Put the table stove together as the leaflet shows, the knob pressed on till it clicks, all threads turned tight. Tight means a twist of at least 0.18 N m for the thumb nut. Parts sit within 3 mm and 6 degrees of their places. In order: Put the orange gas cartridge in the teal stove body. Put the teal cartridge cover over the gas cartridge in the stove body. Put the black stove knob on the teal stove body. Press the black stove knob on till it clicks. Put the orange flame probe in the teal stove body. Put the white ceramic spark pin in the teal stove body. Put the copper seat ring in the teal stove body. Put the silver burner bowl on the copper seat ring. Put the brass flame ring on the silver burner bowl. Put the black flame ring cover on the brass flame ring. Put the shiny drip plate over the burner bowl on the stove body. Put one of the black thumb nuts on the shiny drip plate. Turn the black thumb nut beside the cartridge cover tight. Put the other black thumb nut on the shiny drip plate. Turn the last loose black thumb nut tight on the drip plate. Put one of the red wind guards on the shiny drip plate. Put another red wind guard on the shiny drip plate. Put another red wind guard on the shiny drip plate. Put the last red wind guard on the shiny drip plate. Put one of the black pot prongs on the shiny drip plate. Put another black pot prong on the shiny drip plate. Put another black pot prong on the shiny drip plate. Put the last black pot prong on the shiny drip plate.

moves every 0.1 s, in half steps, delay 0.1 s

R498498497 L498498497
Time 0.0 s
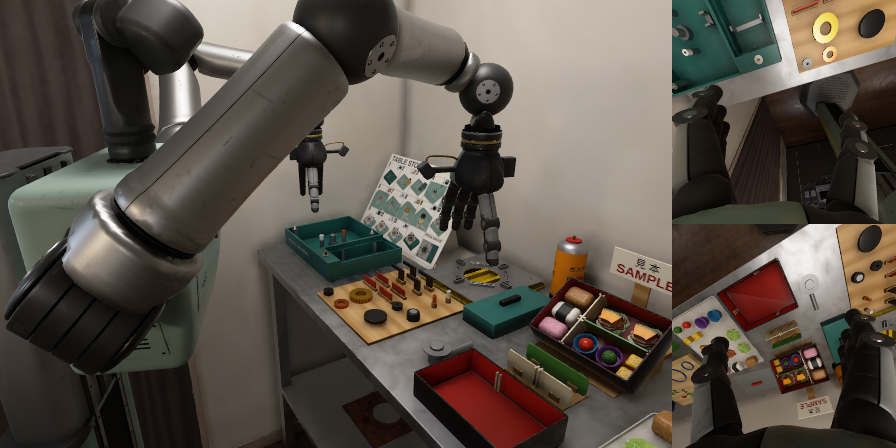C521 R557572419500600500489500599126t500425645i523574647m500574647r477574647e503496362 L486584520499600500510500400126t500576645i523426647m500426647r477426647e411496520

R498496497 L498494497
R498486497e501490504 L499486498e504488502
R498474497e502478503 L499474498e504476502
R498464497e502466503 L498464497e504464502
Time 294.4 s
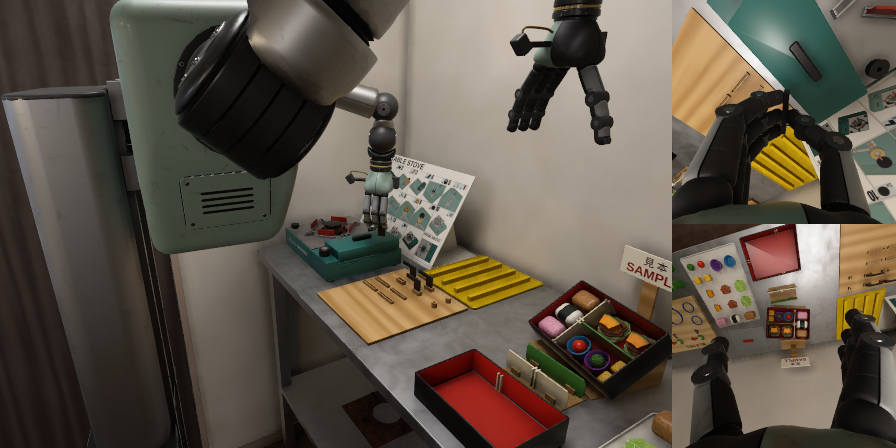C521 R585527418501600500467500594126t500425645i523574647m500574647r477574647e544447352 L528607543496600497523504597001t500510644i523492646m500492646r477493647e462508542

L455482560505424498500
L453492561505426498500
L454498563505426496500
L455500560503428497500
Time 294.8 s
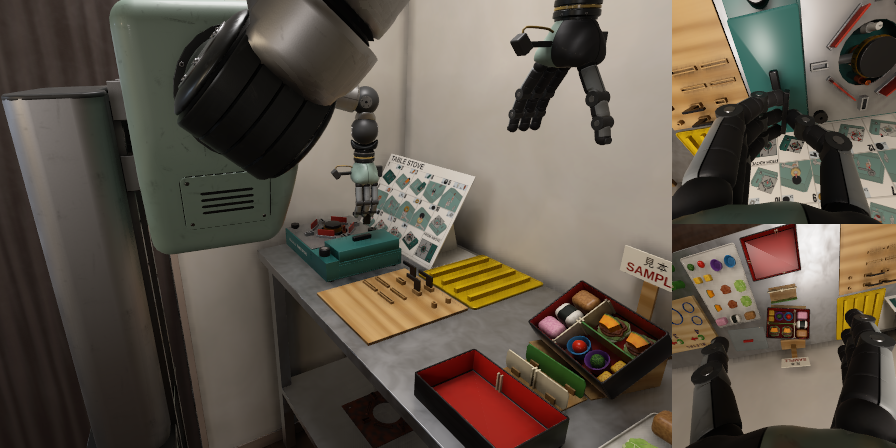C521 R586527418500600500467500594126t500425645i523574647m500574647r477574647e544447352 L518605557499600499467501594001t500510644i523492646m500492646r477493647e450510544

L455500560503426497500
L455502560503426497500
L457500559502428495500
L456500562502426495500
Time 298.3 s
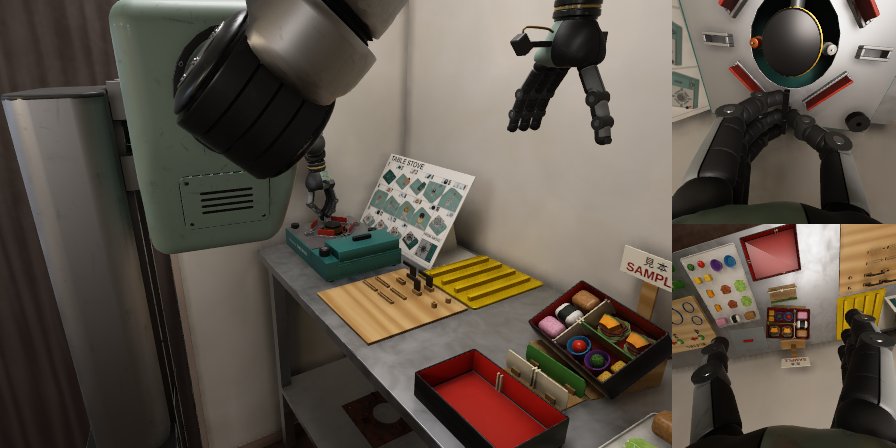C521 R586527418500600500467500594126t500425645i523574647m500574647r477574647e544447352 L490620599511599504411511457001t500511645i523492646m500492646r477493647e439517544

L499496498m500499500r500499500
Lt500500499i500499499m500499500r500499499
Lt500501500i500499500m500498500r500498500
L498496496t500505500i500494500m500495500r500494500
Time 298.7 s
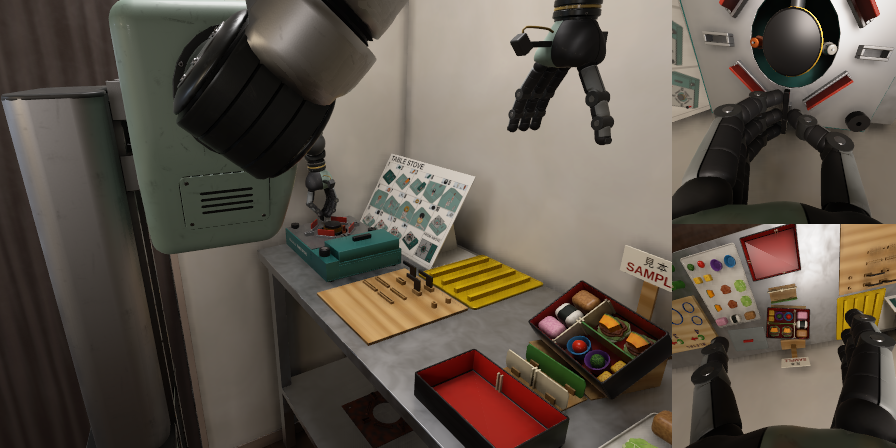C521 R586527418500600500467500594126t500425645i523574647m500574647r477574647e544447352 L491620599511599503411511457005t500513645i523490646m500490646r477491647e439517544

L498492496t500507500m500495500r500493500
L498476496t500504500r500495500
L499458494500502500500m500497500
L504450485501510502500
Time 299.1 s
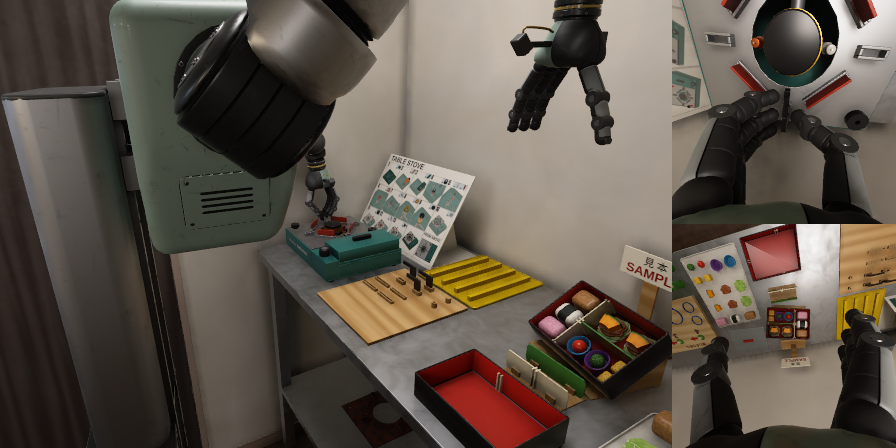C521 R586527418500600500467500594126t500425645i523574647m500574647r477574647e544447352 L491617599511599504411511457014t500518645i523485646m500485646r477485647e437516544

L513454475501520502500
L523470459502536504500
L533488443502552505500e504488500
L545498429503564507500
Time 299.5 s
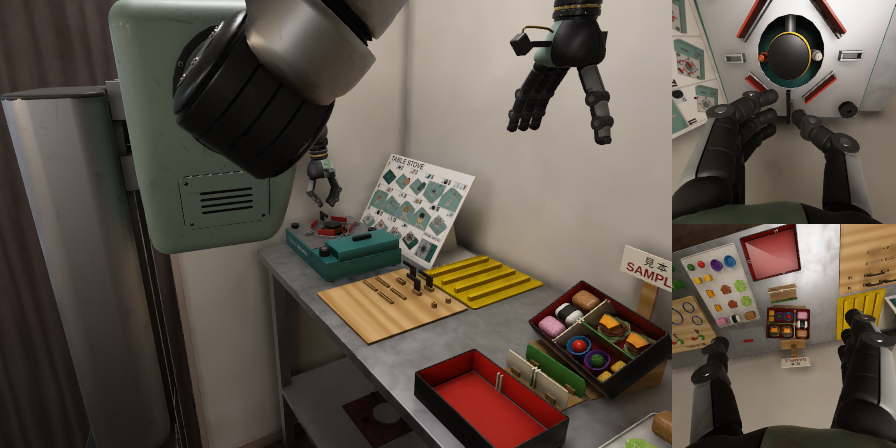C521 R585527418501600500467500594126t500425645i523574647m500574647r477574647e544447352 L494610593509600503403510476016t500518645i523485647m500484646r477484647e436513544

L549500420503572507500
L551502415502576505500
L551502415502578505500
L551502415502578505500
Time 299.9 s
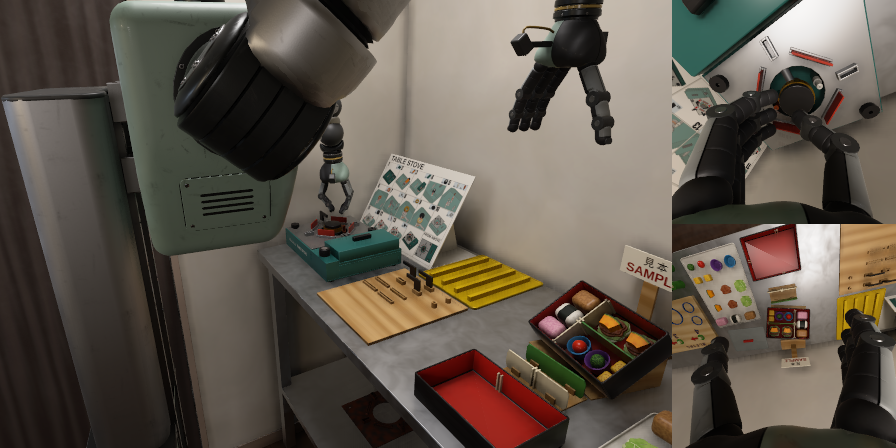C521 R586527418500600500467500594126t500425645i523574647m500574647r477574647e543448352 L505610576506600502405505530016t500518645i523485647m500484646r477484647e439512544

L550502418501578506500
L550502418499576507500
L552502417498576505500e556494497
L550502418499576503500e559492500
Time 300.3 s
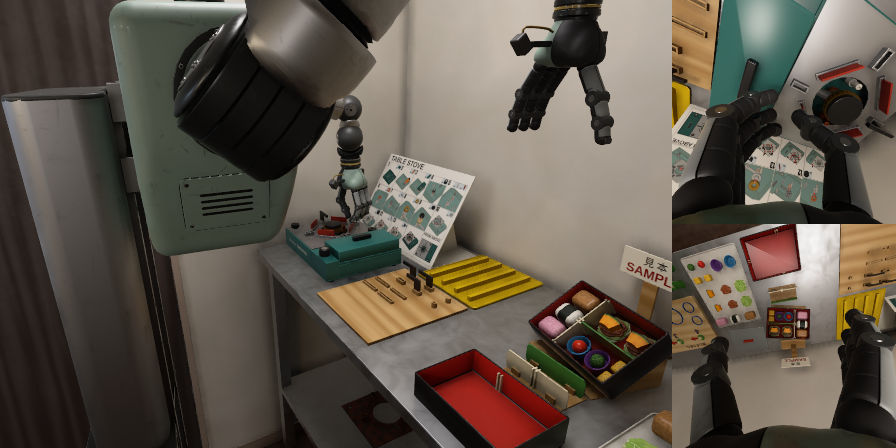C521 R585527418501600500467501594126t500425645i523574647m500574647r477574647e543447352 L515611560502600500432501573016t500518645i523485647m500484646r477484647e446513544

L550502418499578503500
L549508419498576505500
L552514417496576506500
L554518416495578504500
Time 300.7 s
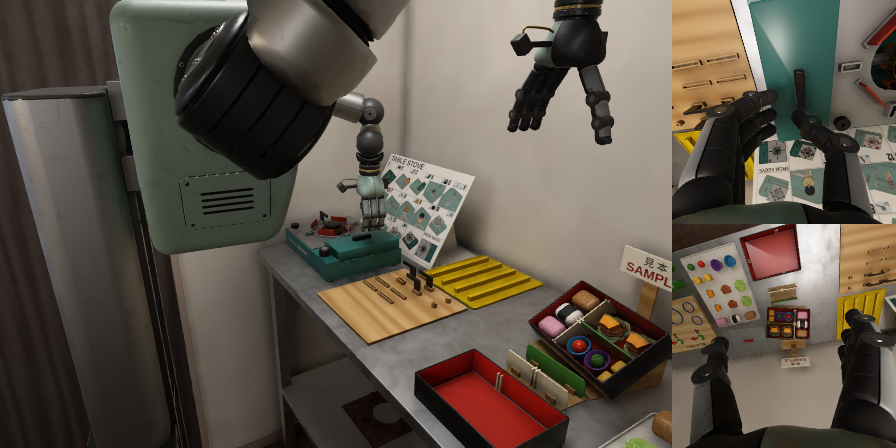C521 R585527418501600500467500594126t500425645i523574647m500574647r477574647e543447352 L527613541498600499491501600016t500518645i523484647m500484646r477484647e463512542

L553522419496576502500
L550524418495576502500e582504472
L550524418495578502500e585504466
L549522420494576501500e582504463
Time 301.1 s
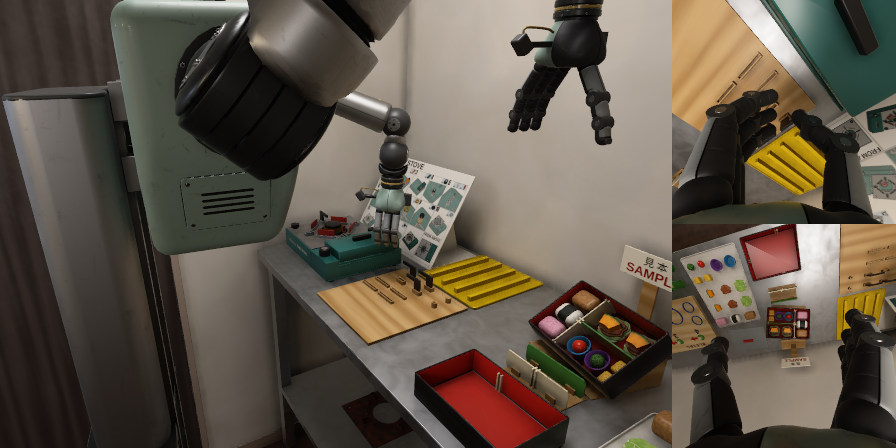C521 R586528418500600500467501594126t500425645i523574647m500574647r477574647e543447352 L537618525495600497541505591016t500518645i523484647m500484646r477484647e476513538

L548526421494572501500
L542530433495562502500
L532534446495550502500
L518534468497530499500
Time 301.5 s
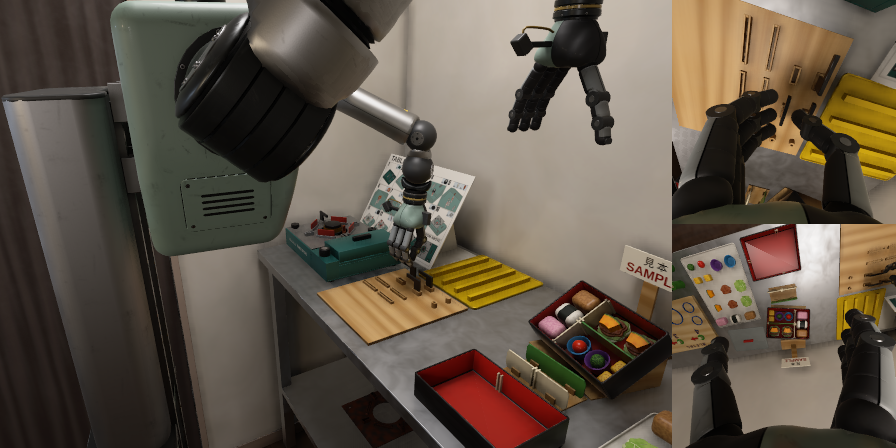C521 R586527418500600500467500594126t500425645i523574647m500574647r477574647e543447352 L549625508491600496584510554016t500518645i523484647m500484646r477484647e495515528

L506534484499514498500
L498520496
hold
hold
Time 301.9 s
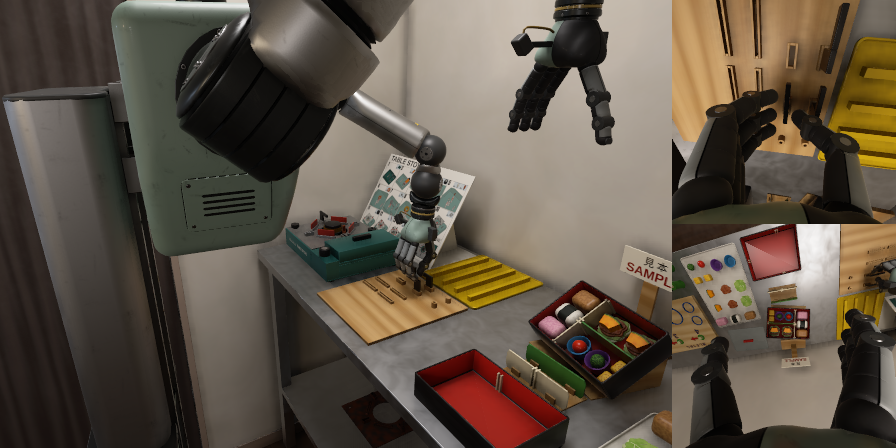C521 R586527418500600500467500594126t500425645i523574647m500574647r477574647e543447352 L550631504491600496589510545016t500518645i523484647m500484646r477484647e497518526

hold
L499508498498500501500
L497520499
L497520497
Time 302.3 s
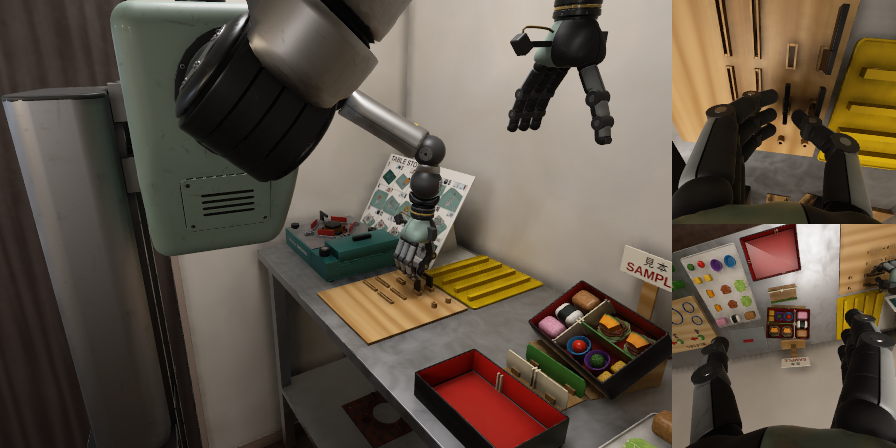C521 R586527418500600500467500594126t500425645i523574647m500574647r477574647e543447352 L550633505491599495589510545016t500518645i523484647m500484646r477484647e498520526

L497514499
L497506499
hold
L498498496
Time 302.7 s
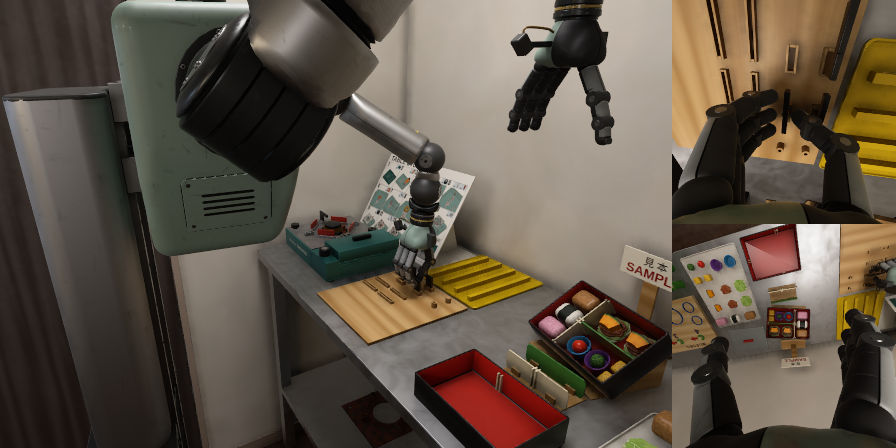C521 R586527418500600500467500594126t500425645i523574647m500574647r477574647e543447352 L550636505491599495589511545016t500518645i523484647m500484646r477484647e498521525

hold
L499498498t500498500i500502500m500501500r500502500
Lt500495500i500505500m500505500r500506500
hold
Lt500495500i500505500m500505500r500506500
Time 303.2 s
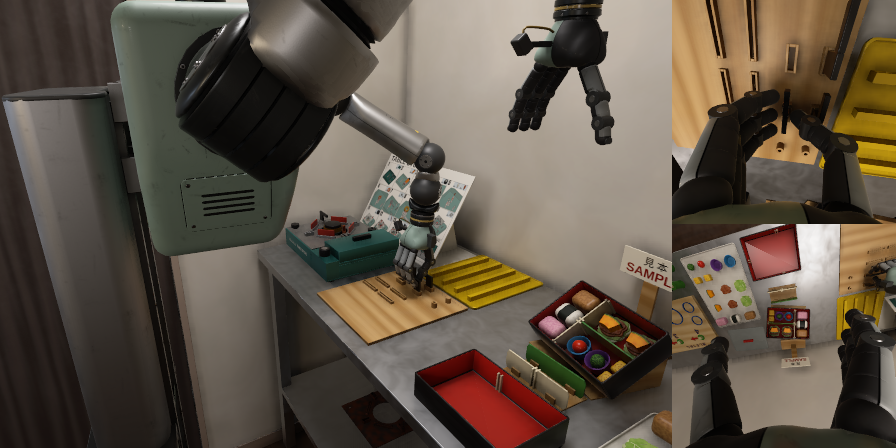C521 R586527418500600500467500594126t500425645i523574647m500574647r477574647e543447352 L550636505491599495589510545010t500515645i523488647m500487646r477488647e498521525

Lt500495500i500505500m500505500r500506500
Lt500495500i500505500m500505500r500506500
Lt500500499i500505500m500505500
Lt500500499i500500499m500502500r500501499
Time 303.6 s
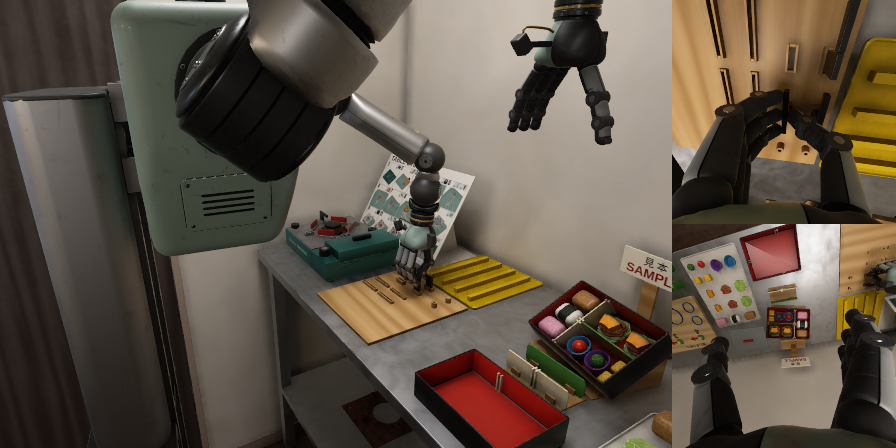C521 R586527418500600500467500594126t500425645i523574647m500574647r477574647e543447352 L550635505491599495589510545003t500513646i523491647m500492647r477493648e498521525

Lt500491496i500504498m500503498r500505497
Lt500482492i500507496m500506497r500508496
Lt500477488i500511495m500509495r500511495
Lt500479489r500511495
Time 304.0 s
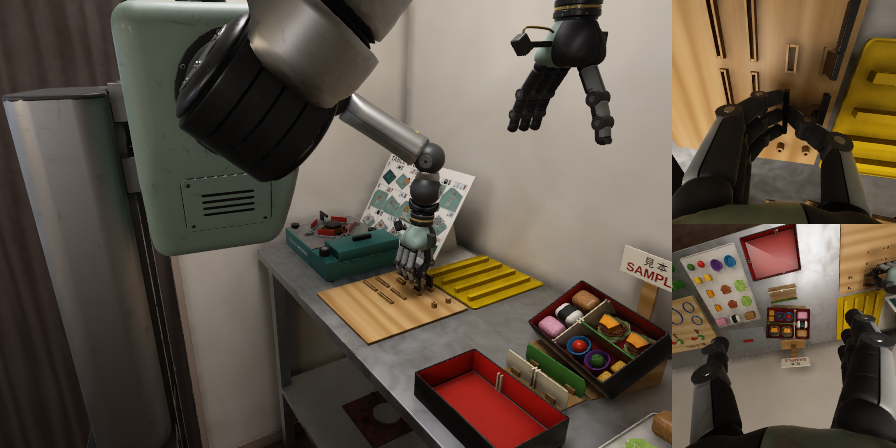C521 R586527418500600500467500594126t500425645i523574647m500574647r477574647e543447352 L550636505491599495589510545001t500511644i523492646m500492646r477493647e498521525

Lm500510496r500512495
Lt500480490
hold
L499494498
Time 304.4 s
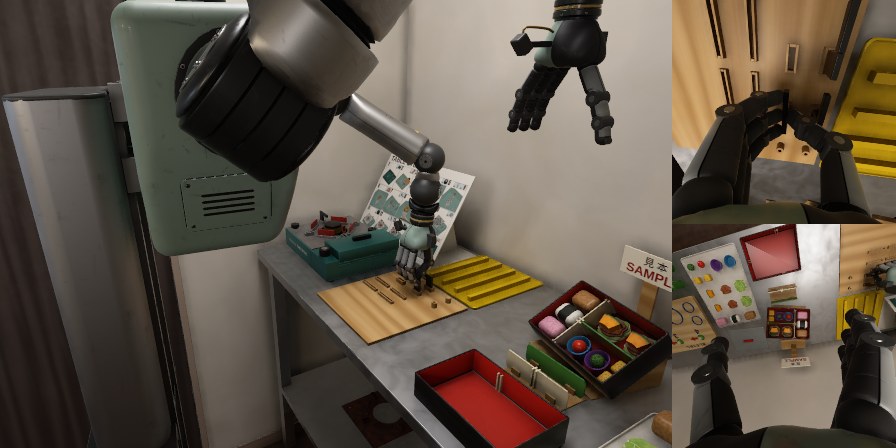C521 R586527418500600500467500594126t500425645i523574647m500574647r477574647e543447352 L550636505491599495589510545000t500511644i523492646m500492646r477493647e498521525

L497474499
L495452502500496500500
L489442518500488500500
L479442540500478500500
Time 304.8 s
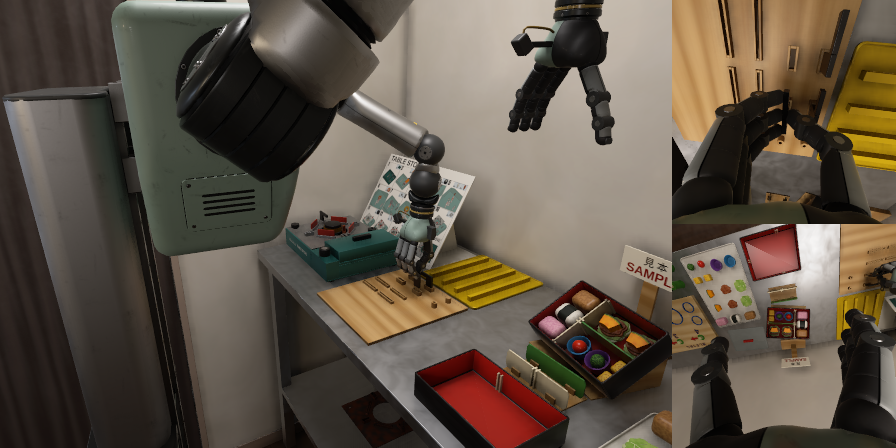C521 R586527418500600500467500594126t500425645i523574647m500574647r477574647e543447352 L549628507491599495587510549000t500511644i523492646m500492646r477493647e495517528

L467444568502466499500
L460448586502456499500
L454448598502450499500e435474536
L453448600502448499500
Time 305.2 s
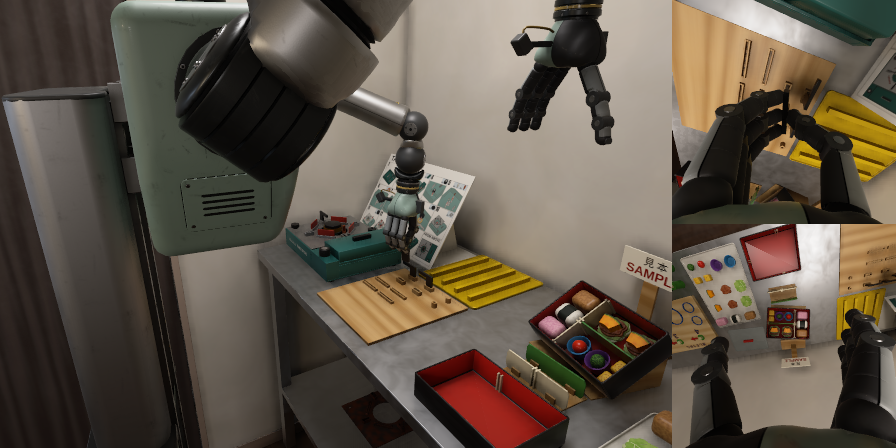C521 R585527418500600500467500594126t500425645i523574647m500574647r477574647e543447352 L542616525494600493568509573000t500511644i523492646m500492646r477493647e480511537

L455450599502446499500
L453454600502446499500
L455464595502450499500
L457474590502452499500
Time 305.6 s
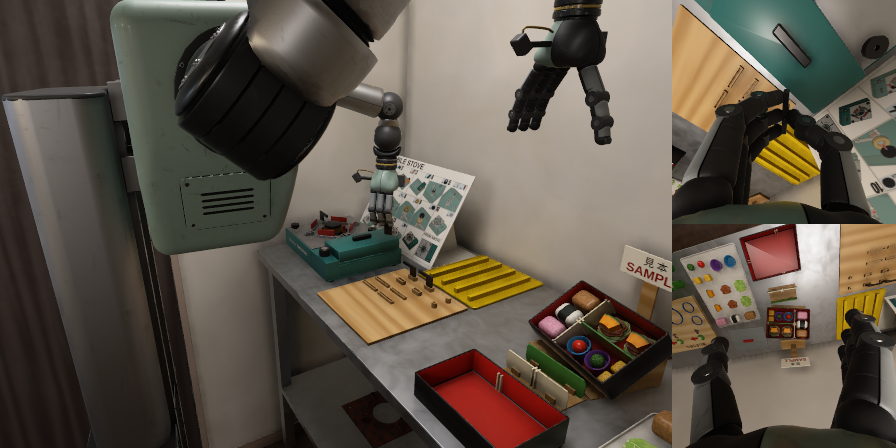C521 R585527418500600500467500594126t500425645i523574647m500574647r477574647e543447352 L532607547497600492534508594000t500511644i523492646m500492646r477493647e466508541

L458488592500452500500
L454498598500450500500
L452502601500446500500
L451502606500444500500e508508499
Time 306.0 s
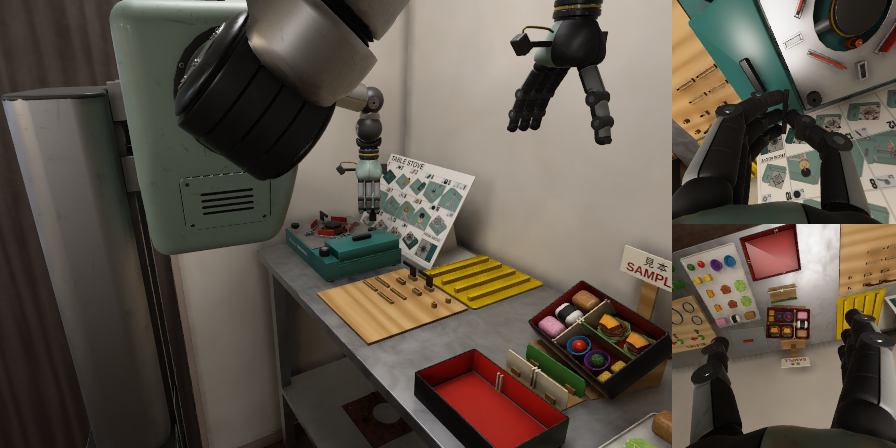C521 R586527418500600500467500594126t500425645i523574647m500574647r477574647e543447352 L524606566500600491502509600000t500511644i523492646m500492646r477493647e461509543

L453504600500448500500e524506496
L462504585500456500500
L471518562500466500500
L482532537502480499500
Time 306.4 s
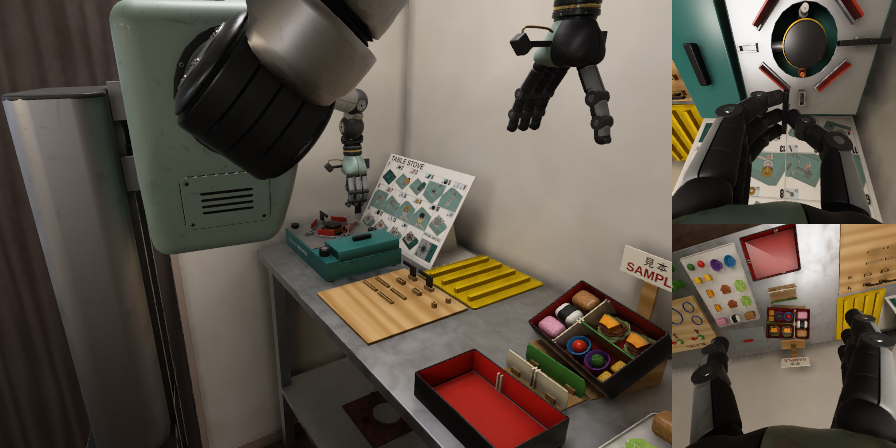C521 R585527418501600500467500594126t500425645i523574647m500574647r477574647e543447352 L515609588503599490463510592000t500511644i523492646m500492646r477493647e466513541

L490536518503490501500
L495530504
L498516496
hold
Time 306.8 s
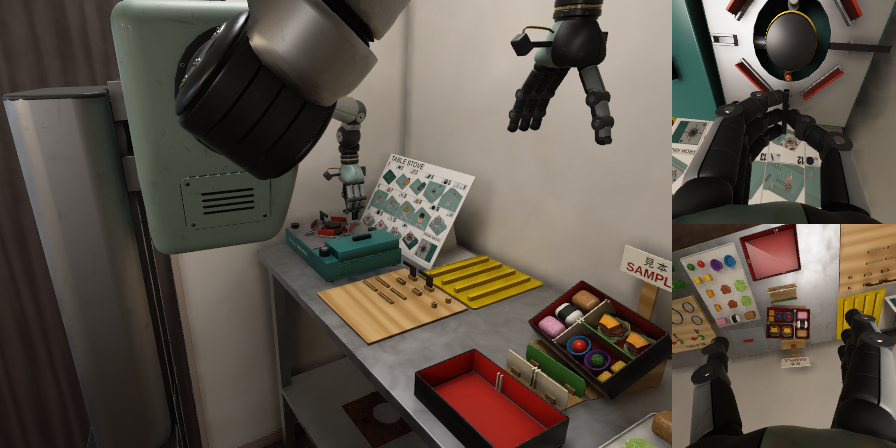C521 R586527418500600500467500594126t500425645i523574647m500574647r477574647e543447352 L514616591503600491459510591000t500511644i523492646m500492646r477493647e470517540

hold
L498496495
Li500512495m500511495
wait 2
L497496493
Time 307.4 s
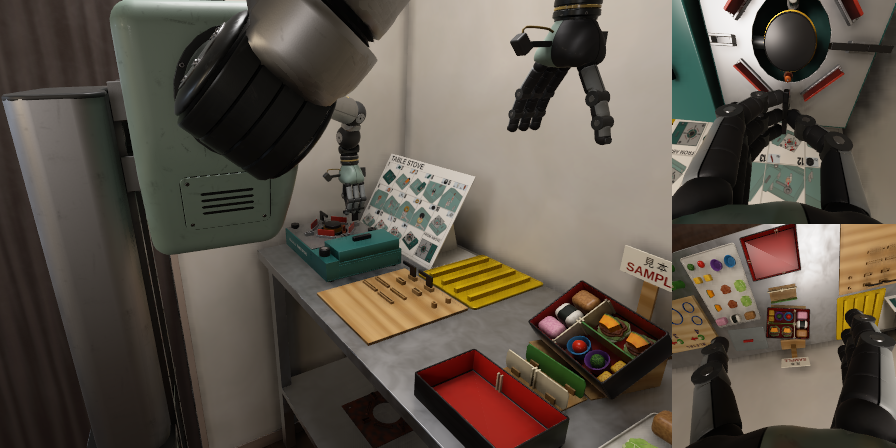C521 R586527418500600500467500594126t500425645i523574647m500574647r477574647e543447352 L514616591503600491459509591000t500511644i523492646m500493646r477493647e470517540

hold
hold
hold
hold
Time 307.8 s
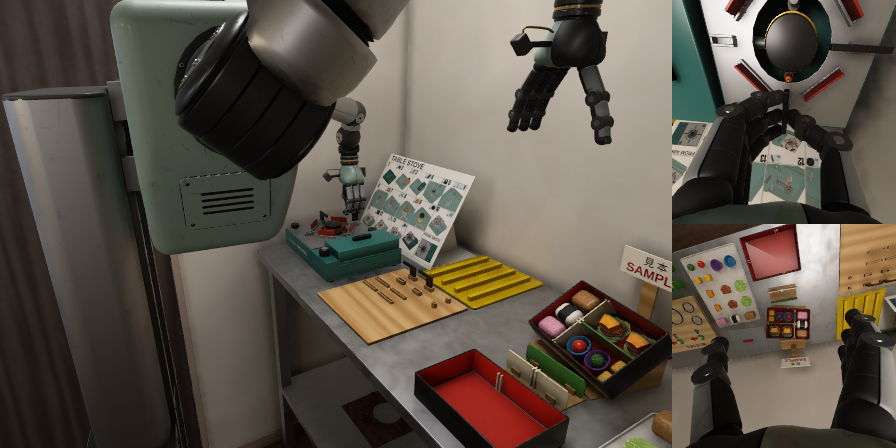C521 R585527418500600500467500594126t500425645i523574647m500574647r477574647e543447352 L514616591503600491459509591000t500511644i523492646m500493646r477493647e470517540

L498498495497500499500
L496500495495498498500
L496500495495498498500
L498500495
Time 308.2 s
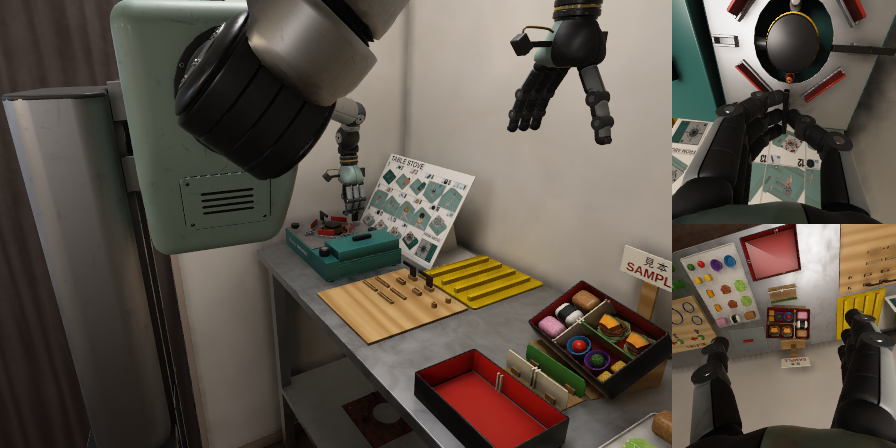C521 R586527418500600500467500594126t500425645i523574647m500574647r477574647e543447352 L514617591504599488459513590000t500511644i523492646m500493646r477493647e472518539

L498502495
L497506493
L497508493
L498508495
